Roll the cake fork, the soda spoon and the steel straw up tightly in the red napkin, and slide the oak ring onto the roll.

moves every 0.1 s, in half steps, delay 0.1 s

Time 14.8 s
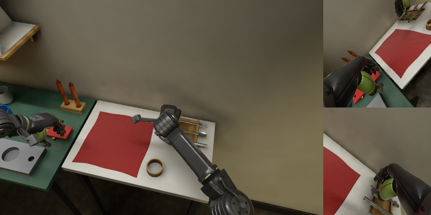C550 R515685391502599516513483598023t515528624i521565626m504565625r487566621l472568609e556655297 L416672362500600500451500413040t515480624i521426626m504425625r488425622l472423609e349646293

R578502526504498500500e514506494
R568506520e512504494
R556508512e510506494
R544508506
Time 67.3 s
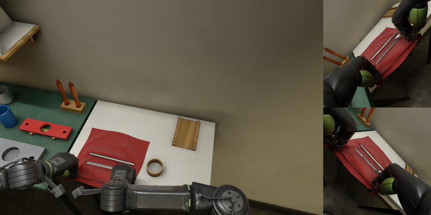C550 R474697330500600502498498600000t514544624i522552626m503549626r487547622l472549609e552652299 L432696339501600503452503413000t513453622i521455624m503450627r487453621l472451609e347651290

R502478504 L502478504
R506478518 L506478518
R508482526 L508480526
R510486532498500500500 L510486534
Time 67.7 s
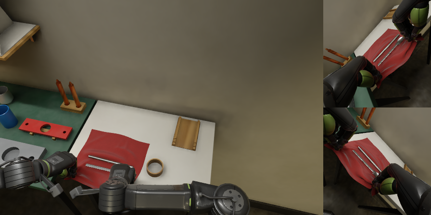C550 R474693330500600501498499600000t515545623i522552626m503549626r487547622l472549609e552650299 L432693339501600503452503413000t513453622i521455624m503450627r487453621l472451609e348650291

R512488536 L512490538
R512494538 L512494542498500500500e518496530
R512498540498500502500 L512496546
R512500542 L514498548498500502500
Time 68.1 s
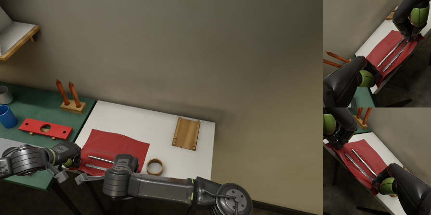C550 R476692338501600500498500600000t515545623i522552626m503549626r487547622l472549609e553648299 L435691348501600501451502413000t513453622i521455624m503450627r487453621l472451609e351650297

R512500542498500502500 L514502548
R512504540 L512504546
R512506538498500500500e494512502 L512504542498500500500
R510508536 L512506540
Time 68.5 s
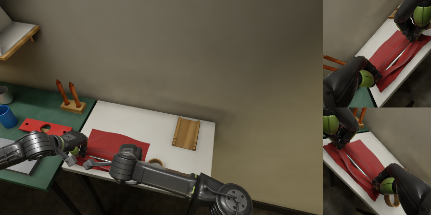C550 R479693349499600498498502600000t515545623i522553626m503549626r487547622l472549609e553650299 L438692360500600500451500413000t513453622i521455624m503450627r487453621l472451609e358651305

R510508534 L510508540
R510510530500502502500 L510512534500500500500
R510512528 L510512528
R508510520500500500500 L506510520
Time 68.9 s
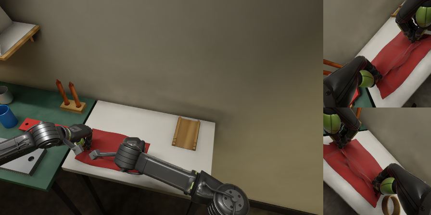C550 R480695356499600497498503600000t515545623i522553626m503549626r487547622l472549609e552651299 L440694368500600498451498413000t513453622i521455624m503450627r487453621l472451609e361652309

R506506512 L504504514
hold
R502498500 L502498500
hold
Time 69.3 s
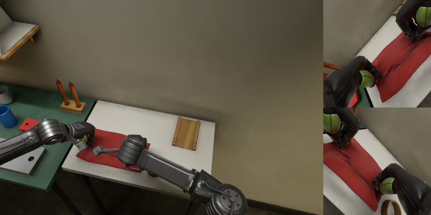C550 R481697360499600496498504600000t515545623i522553626m503549626r487547622l472549609e551652299 L441696371500600498451498413000t513453622i521455624m503450627r487453621l472451609e363653310

hold
hold
R502498502t506536478 L502498502t508467480
R502500506t504525486i497482492m502493495r500504500l500504501 L504500504t506478488i498511494m501508494r500496501l499496500
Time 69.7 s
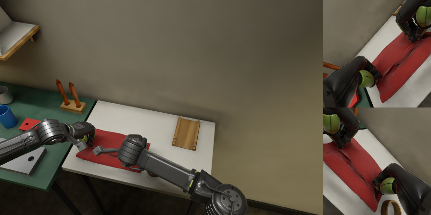C550 R482697360499600496498504600000t515545623i522553626m503549626r487547622l472549609e551652300 L441696372500600498451499413000t513453622i521455624m503450627r487453621l472451609e363653310

R504502508t501503497i499500499m501507499r500511500l499511501 L504502508t503500499i500495500m501494499r500492500l499489501
R504504508t500486501i499507499m500514499r500515501l500516500 L504502510t502516502i500484501m501487500r499481502l499485501
R502500504t500483502i499512499m501514500r501510500 Lt502520503i499488501m501486500r500486501l501488500
R502496500t500481502i498512498m501511500r500508500l501507499 L502496500t503519502i500487501m501490498r500491500
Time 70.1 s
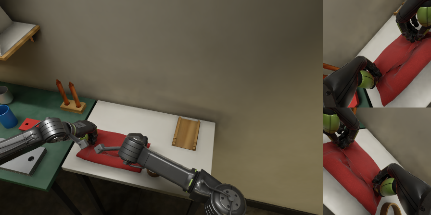C550 R482697362499600496498504600003t515540623i522557626m503558625r487559622l472562610e551652300 L441697374500600498451498413002t513460623i522445625m504441626r487440623l471438610e364654312

R502492498t500492501i499506500m501504500l501503500 L500492498t501508501i500494501m500497499r501498499l501497499
R502488498t500499500 L502486496t500501500i500496500
R500478496i500498501m500499500 L502478496
R500468494502500500500 L502468494502500500500l500499500
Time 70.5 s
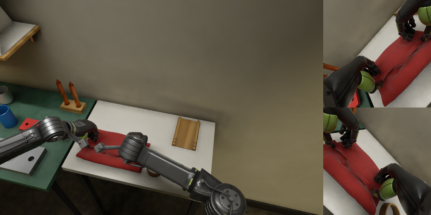C550 R482696362499600496499504600022t515528625i521565625m504565625r487565622l473567610e551652300 L441695374500600498451498413021t515472624i521436625m504435625r488435622l472434609e365653312

R498458488506500498500i500499500 L500458490504500500500
R498452484508500498500 L496452484506500498500
R498448480510500498500 L496448480508500498500
R498450478512500498500 L496448478510500498500
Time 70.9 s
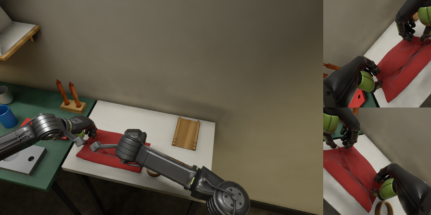C550 R481687360500600501498499600020t515529625i521564626m504564625r487565622l473567610e551647300 L441686372501600502451502413020t515471624i521436625m504435625r488435622l472433609e363651311

R498460482510500498500 L498460482508500498500
R498476488 L500474490
R500488494 L502488494
R502496498500500500500
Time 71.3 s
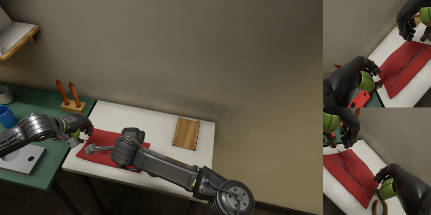C550 R481680357502600507498493600020t515529625i521564626m504564625r487565622l473567610e552643299 L440679369502600507452507413020t515471624i521436625m504435625r488435622l472433609e361649308

hold
hold
L502498498502500500500
Lt515495500i500489502m500495502r500499500
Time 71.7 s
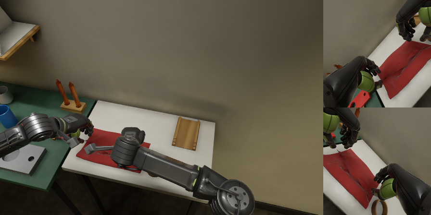C550 R481680357502600507498493600020t515529625i521564626m504564625r487565622l473567610e552642299 L440679369502600507451507413020t515471624i521436625m504435625r488435622l472433609e361649308

L500498498t538478492i502460498m499472505r499488503l499496500
Lt548459477i504441486m500439496r497459500l495484500
Lt535446462i504442475m500429482r496434485l490461490
Lt503445456i503462476m501443472r496439475l489457482
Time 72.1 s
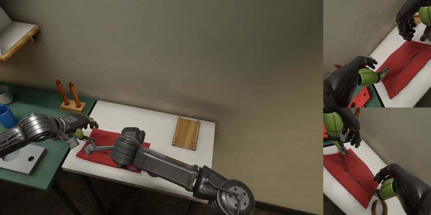C550 R481680357502600507498493600020t515529625i521564626m504564625r487565622l473567610e552642299 L440679369502600507451507413039t561442611i524386619m503389628r486407625l469422610e361649308

Lt488463471i502481484r498464477l493467481
Lt489483485i501492492l498481485
Lt494495496m500497496r500495494l500492492
Rt500495500i500506500m500506500r500506500l500506500 L502498496t498499501l500496496
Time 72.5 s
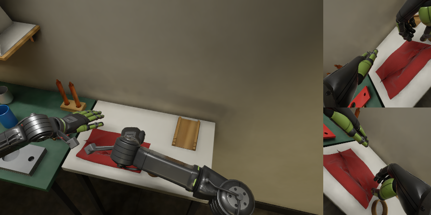C550 R481680357502600507498493600020t515529625i521564626m504564625r487565622l473567610e552642299 L440679369502600507451507413029t557396573i527357598m504347603r483357599l460378587e361649308

R504498496500500494500t500483500i500518500m500516500r500518500l500516500 L506506492504496500500
R506496494500500486500t500472500i500528500m500526500r500526500l499526498 L510518488510490500500t499500501
R510496492500500478500m500522500l500520497 L514532480516484500500t497499500l500499499e496506496
R512494490498502472500r500512499 L518542476522480500500t496498500l500499498
